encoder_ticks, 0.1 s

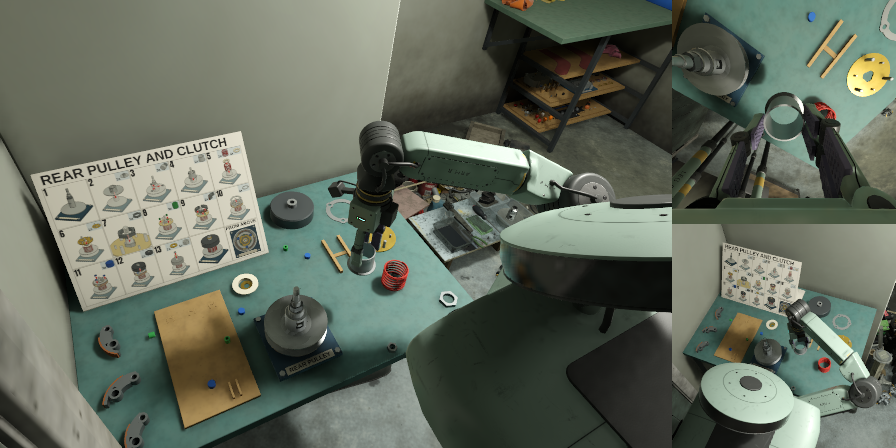R joints 72 115 -57 125 -50 99 30, 531 10 1033, 0 0 -100, 56 -83 0, 48. Torso joints 612. Base. Camera 51 379 1699, 60 -37 -71, -46 -88 7
2870,3360,1397,3473,1475,3175,2389,48,612,0,0,2048

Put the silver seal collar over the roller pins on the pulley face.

2761,3366,1421,3445,1493,3200,2491,36,612,0,0,2048
